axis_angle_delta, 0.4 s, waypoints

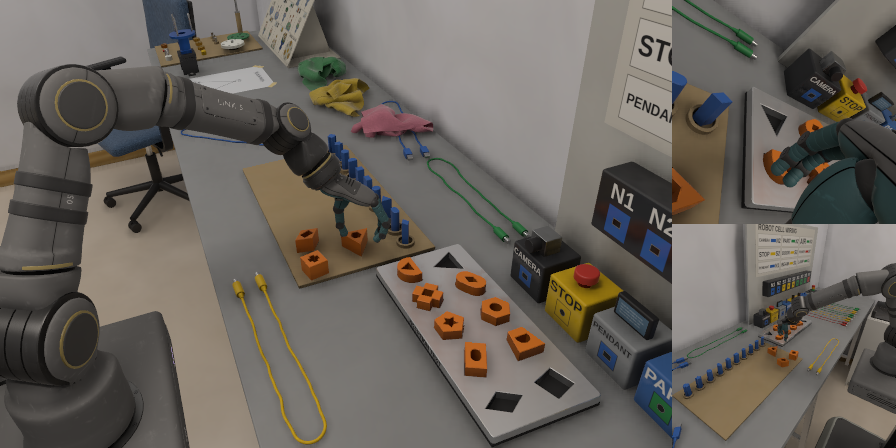R 518 163 85, 0 -1 -100, 82 -57 0, 44, tips 13 11 105, 20 67 105, 6 68 106. Base. Camera 249 -567 635, 25 79 -56, 94 -34 -7

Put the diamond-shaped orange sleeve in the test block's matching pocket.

position: -6.4 9.8 -0.3; rotation: 0.12 -0.08 -0.99 2.7; gripper: 4.4; thumb: 0.0 0.0 0.0; index: 0.0 0.0 0.0; middle: 0.0 0.0 0.0
